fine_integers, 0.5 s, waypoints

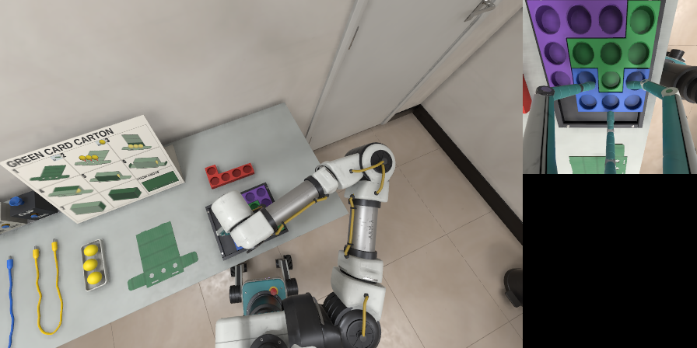R 376 57 852, -1 3 -100, -98 22 2, 68, tips 0 -38 198, 34 22 199, -36 22 199. Base. Camera 274 -10 1640, 36 -4 -93, -11 -99 0
37643,5709,85168,-19624,24444,446,6780,0,-3799,19766,3433,2175,19879,-3588,2236,19909,0,0,0

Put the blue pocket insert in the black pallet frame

37661,5712,85093,-19590,24405,469,9111,0,-5170,19874,4499,2650,19917,-4517,2666,19919,0,11,-1
